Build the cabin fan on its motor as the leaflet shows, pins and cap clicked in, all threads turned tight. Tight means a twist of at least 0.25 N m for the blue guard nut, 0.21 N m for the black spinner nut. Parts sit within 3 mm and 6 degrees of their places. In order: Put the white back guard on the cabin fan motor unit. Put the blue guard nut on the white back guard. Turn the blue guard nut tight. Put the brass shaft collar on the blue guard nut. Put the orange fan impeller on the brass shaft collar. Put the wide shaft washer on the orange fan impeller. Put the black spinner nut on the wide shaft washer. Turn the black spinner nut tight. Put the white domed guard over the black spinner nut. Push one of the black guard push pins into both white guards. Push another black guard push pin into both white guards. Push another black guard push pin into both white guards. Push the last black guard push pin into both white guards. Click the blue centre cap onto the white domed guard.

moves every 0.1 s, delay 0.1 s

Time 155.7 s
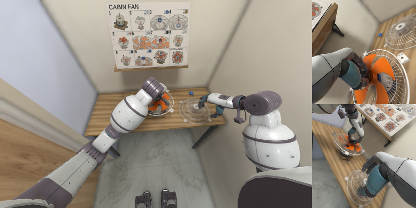C552 R576625337499599514443488581061t521518653i534598654m509599655e615641224 L501636372475595520449505414024t520466653i534423655m508421655e420637278 E495551

L499502500t500501500i500498500m500499500
Lm500499500
Lt500505500i500494500m500494500
Lt500508500i500488500m500490500
Lt501510500i500487500m500488500
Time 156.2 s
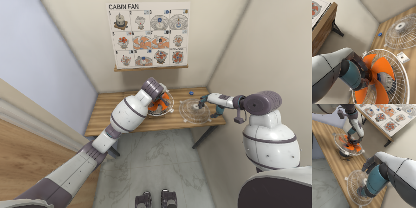C552 R576625337499599514443488581061t521518653i534598654m509599655e615641224 L500637372475595520449505414039t520472653i534413655m508413654e420637277 E495551

Lt501510500i500488500m500489500
Lt501508500i500492500m501492500
Lt500504500
Lt500502500
Lm500499500
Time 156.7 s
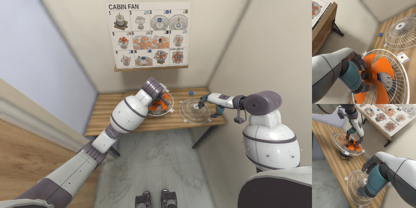C552 R576625337499599514443488581061t521518653i534598654m509599655e615641224 L500637372475595520449505414058t521481653i534403655m509403655e420637277 E495551

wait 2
L500500500499499499500
L499499501497499497500
L499499501496499495500
L499499501496498494500
L499500501495498494500
